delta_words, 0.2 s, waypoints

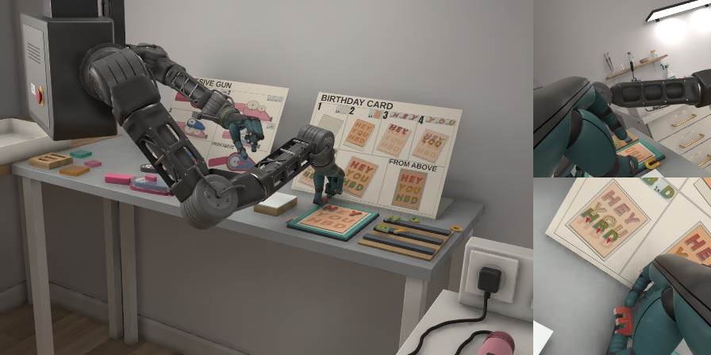R 175 569 1622, 0 100 1, 53 -1 85, 21, tips 17 22 106, 17 71 108, 6 44 66, -10 42 59. L -33 433 1630, 25 74 -63, -58 64 51, 12, tips 15 -28 125, 15 -66 126, 6 -44 74, -10 -40 66. Base. Camera 1435, 1 30 96, 100 -3 0

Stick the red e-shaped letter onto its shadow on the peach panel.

R up 2 close 15t500506499i501492498m500500498r500500499 L right 0 close 1t500500500i500500500m500500500r500500500
